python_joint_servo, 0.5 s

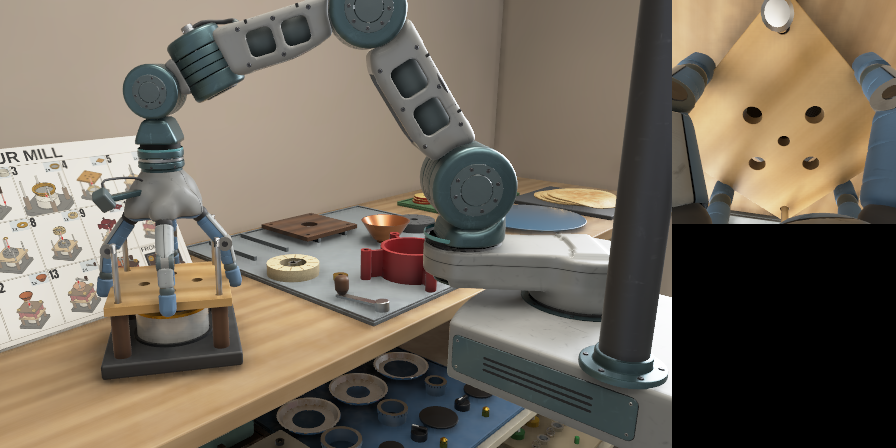R joints -38 -9 25 93 0 63 80, 471 406 100, 0 0 -100, 84 -54 0, 156, tips 0 -87 158, 87 0 158, 0 88 158, -88 0 158. Torso joints 587. Base. Camera -265 817 397, 68 -69 -26, -71 -70 0
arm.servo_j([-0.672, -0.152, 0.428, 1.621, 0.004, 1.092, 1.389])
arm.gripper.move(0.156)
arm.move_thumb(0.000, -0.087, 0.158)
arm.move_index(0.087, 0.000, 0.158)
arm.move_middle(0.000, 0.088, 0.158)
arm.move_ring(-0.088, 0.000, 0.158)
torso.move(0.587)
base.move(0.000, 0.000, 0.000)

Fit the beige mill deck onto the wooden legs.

arm.servo_j([-0.672, -0.152, 0.431, 1.618, 0.004, 1.094, 1.389])
arm.gripper.move(0.160)
arm.move_thumb(0.000, -0.094, 0.158)
arm.move_index(0.094, 0.000, 0.157)
arm.move_middle(0.000, 0.093, 0.158)
arm.move_ring(-0.093, 0.000, 0.158)
base.move(0.000, 0.000, 0.001)
